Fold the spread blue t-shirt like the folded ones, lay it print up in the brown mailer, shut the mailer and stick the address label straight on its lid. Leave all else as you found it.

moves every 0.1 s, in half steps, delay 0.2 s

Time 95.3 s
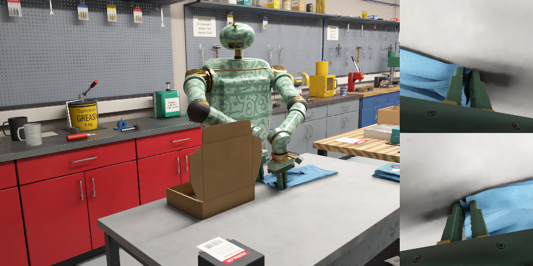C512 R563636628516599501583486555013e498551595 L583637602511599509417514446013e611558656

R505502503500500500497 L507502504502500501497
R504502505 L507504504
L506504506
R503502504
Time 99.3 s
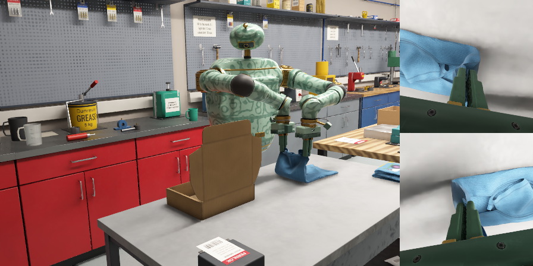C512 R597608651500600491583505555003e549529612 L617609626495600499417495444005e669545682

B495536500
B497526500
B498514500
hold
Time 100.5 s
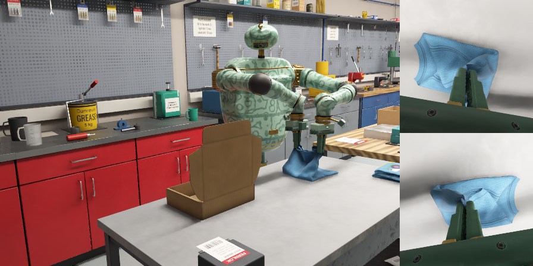C512 R613608662500600491583505555003e562528622 L632609637495600499417495445005e682545691

hold
R505504503499500502500 L505504503499500502500
R510510506495500504500 L511510504497500505500
R517516511493500508500 L519516506493500508500
R520520513492500510500 L524518506492500510500
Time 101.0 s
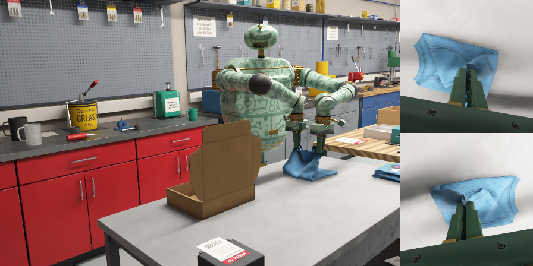C512 R613608662500600491583505555003e563529623 L632609637495600499417495444005e683545692

R521524512491500511500 L526524507491500511500
R523526513491500511500 L525526509490502513500
R522530514490500513500 L524528511490502513500
R521530516490500513500 L523530513490500513500
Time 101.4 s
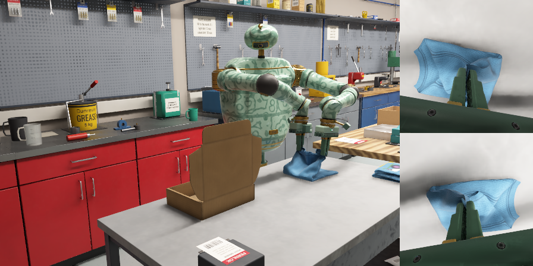C512 R618614665491599485583515554003e575531630 L638614638487599493418485445005e689551701

R519530515491500511500 L520532513490500513500
R517532514491500511500 L518534512490500513500
R515534510491500511500e529540539 L517534511490500513500
R513534510491498511500e521552537 L515536510490500513500
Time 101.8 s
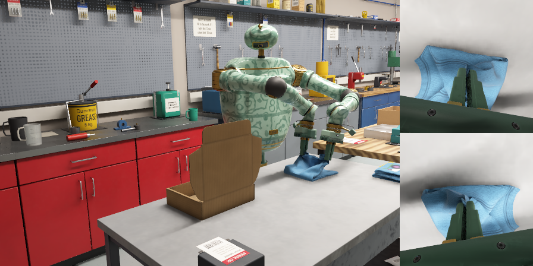C512 R623620668482596479581527553003e584535639 L642621641477596487419473447005e693558710

R511534509491498511500e513556535 L511534509491500511500
R510532508492500510500e509552533 L510532508493498508500
R506526506494500506500e504542525 L507526504496498507500
R501518503495500504500e502528517 L503520502496500507500
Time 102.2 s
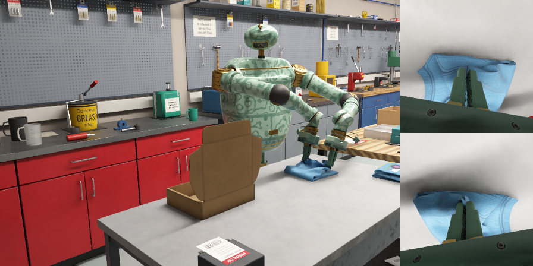C512 R625628669473593474577537551003e588547647 L645628643468593481422463449005e695563717

R500510500e500514509
L499502502
hold
hold
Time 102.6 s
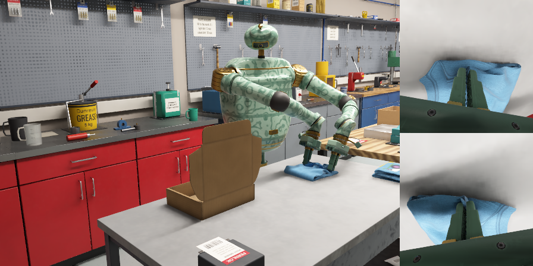C512 R626631670470591471576541550003e588551649 L646632643465591479424459450005e694565719

hold
R506500501503500495500 L501500503503500495500
R512502502506500490500e484516487 L503502506507500488500
R517502503510500487500e477524483 L504502509510500487500
R517502503510500487500e476522485 L504502509510500487500
